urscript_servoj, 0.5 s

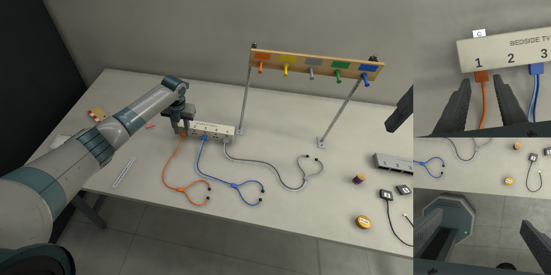R joints 108 57 -84 121 -71 102 -114, 482 -295 509, 0 0 -100, 0 -100 0, 128. L joints 45 25 -43 63 42 -85 25, 722 295 58, 10 0 -99, 6 -100 0, 38. Torso joints 889. Camera 130 20 808, 61 17 -78, 27 -96 0
servoj([1.8813, 0.9930, -1.4709, 2.1051, -1.2371, 1.7885, -1.9835]) # right
rq_move(0) # right
servoj([0.7920, 0.4293, -0.7528, 1.1077, 0.7335, -1.4763, 0.4428]) # left
rq_move(180) # left
set_torso([0.889])

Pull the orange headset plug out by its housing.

servoj([1.8808, 0.9929, -1.4708, 2.1041, -1.2374, 1.7885, -1.9842]) # right
servoj([0.7911, 0.3946, -0.7595, 1.0067, 0.7164, -1.4019, 0.4043]) # left
